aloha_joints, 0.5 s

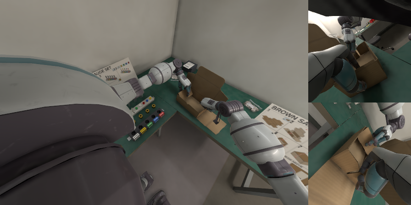R joints 61 21 -69 89 45 -47 -33, 715 125 850, 47 -4 -88, 8 100 0, 0, tips 24 47 133, 28 65 135, 9 56 79. L joints 51 35 -25 57 98 -93 -96, 703 331 855, -1 -32 -95, 8 94 -32, 27, tips 21 -24 154, 23 -86 155, 9 -56 76. Torso joints 544. Base. Camera 105 55 1515, 40 46 -79, 75 -66 0
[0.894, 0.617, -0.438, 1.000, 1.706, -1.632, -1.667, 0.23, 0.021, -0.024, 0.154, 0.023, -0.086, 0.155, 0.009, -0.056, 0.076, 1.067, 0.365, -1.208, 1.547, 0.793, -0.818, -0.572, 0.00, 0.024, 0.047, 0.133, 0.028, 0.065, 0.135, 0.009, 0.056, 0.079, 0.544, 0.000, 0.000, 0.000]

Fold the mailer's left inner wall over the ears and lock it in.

[0.914, 0.614, -0.434, 0.957, 1.719, -1.662, -1.681, 0.10, 0.021, -0.036, 0.152, 0.023, -0.084, 0.154, 0.009, -0.055, 0.088, 1.077, 0.362, -1.207, 1.552, 0.788, -0.829, -0.569, 0.00, 0.027, 0.067, 0.122, 0.032, 0.046, 0.121, 0.009, 0.055, 0.079, 0.541, 0.000, 0.000, -0.001]
